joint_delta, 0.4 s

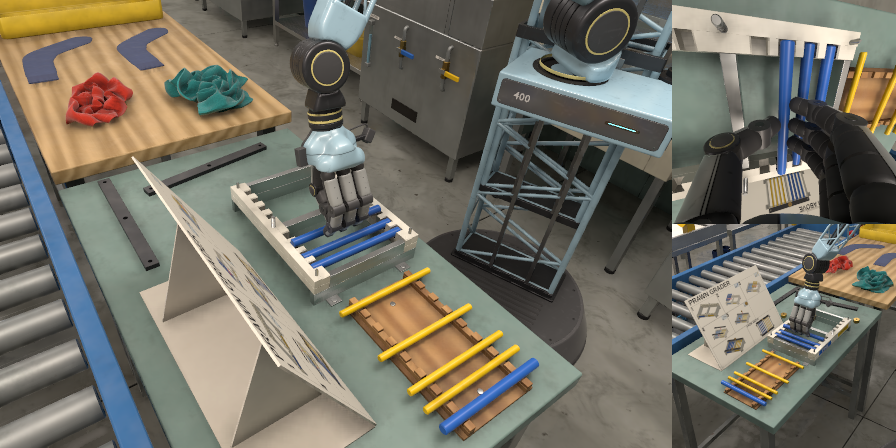R joints 43 40 19 111 6 32 -103, 626 -215 839, 9 26 -96, 33 90 27, 9, tips 0 -17 175, 30 15 178, 0 15 178, -30 16 177. Torso joints 482. Base. Camera 1230 182 1415, -65 -43 -63, -59 81 5

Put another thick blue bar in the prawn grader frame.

R499510499500498490499491t500514494i500491497m500490496r500492497 B500500500
